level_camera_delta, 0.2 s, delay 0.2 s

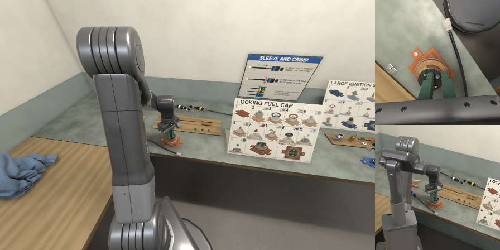R -98 584 554, 0 100 0, -68 0 -74, 15. Camera 643, 0 67 75, 100 0 0

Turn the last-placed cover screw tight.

R500500500500397500500
